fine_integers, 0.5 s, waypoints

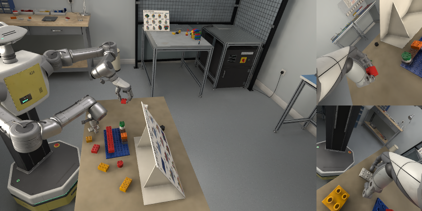R 485 64 3, 0 0 -100, -80 60 0, 26, tips 15 21 122, 17 80 123, 7 47 80, -11 43 72. L 601 250 142, 0 0 -100, -96 -28 0, 25, tips 15 -29 133, 26 -70 135, 7 -70 135, -11 -47 60. Base. Camera 1134 -664 884, -25 76 -59, 93 36 7
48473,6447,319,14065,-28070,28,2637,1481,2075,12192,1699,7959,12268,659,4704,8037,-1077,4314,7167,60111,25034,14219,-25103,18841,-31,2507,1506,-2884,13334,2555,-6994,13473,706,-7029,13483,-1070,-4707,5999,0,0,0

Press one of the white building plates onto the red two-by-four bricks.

48470,6406,262,14064,-28067,51,1975,1583,2587,12198,1698,7567,12382,659,4631,8043,-1073,4308,7094,60080,24982,14341,-25097,18834,-6,1057,905,-6983,11442,2238,-4752,12579,598,-5202,12655,-1068,-4640,6030,0,-3,0
